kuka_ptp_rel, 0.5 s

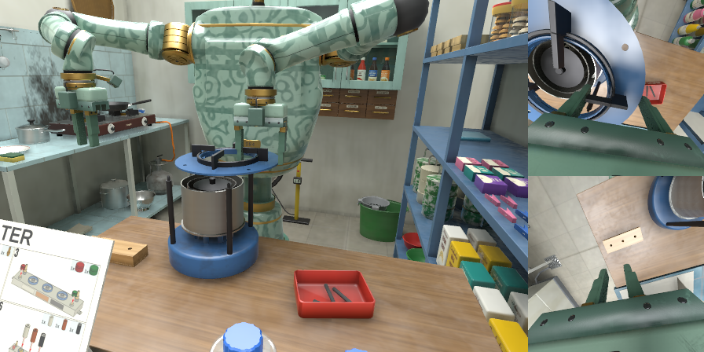R joints 117 71 -124 120 -116 93 -146, 370 -345 300, -1 -1 -100, 25 97 -1, 28. L joints 103 21 -111 119 113 -85 115, 344 60 274, 4 2 -100, 11 99 2, 85. Torso joints 454. Base. Camera 1066 169 463, -94 -13 -30, -14 99 2

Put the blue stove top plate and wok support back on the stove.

L: PTP_REL {A1 -1.97, A2 -7.14, A3 0.04, A4 -4.82, A5 -0.94, A6 0.60, A7 0.86}
L: GRIP(78.7)
